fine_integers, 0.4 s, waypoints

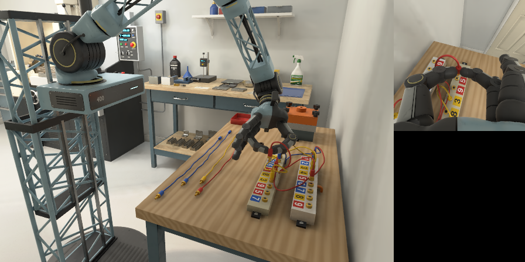R 734 -36 1030, 14 -84 -53, -98 -18 2, 4, tips 0 -17 158, 30 97 176, 0 11 162, -30 95 176. Base. Camera 775 -762 1350, -32 88 -35, 94 34 0
73375,-3571,102984,17780,-14659,9678,441,0,-1662,15848,3034,9703,17579,0,1109,16217,-3034,9465,17629,0,0,0

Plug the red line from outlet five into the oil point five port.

73871,-5519,97584,17162,-14495,10124,0,0,40,14758,3034,9666,17597,0,-1694,14128,-3034,9365,17629,81,0,0
